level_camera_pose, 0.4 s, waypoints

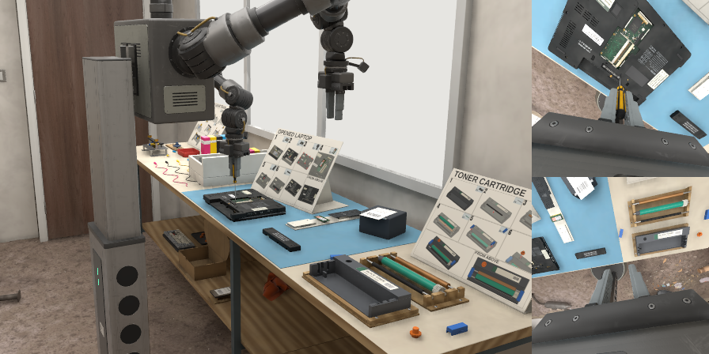R 195 216 1612, 0 100 0, 48 0 -88, 30. L -116 501 2092, 0 100 0, 79 0 -62, 14. Base. Camera 1457, 0 24 97, 100 0 0
R549554653500600500548500412030 L471625773500600500579500438014 B500500500

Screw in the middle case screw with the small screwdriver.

L472625773500600500596500529000
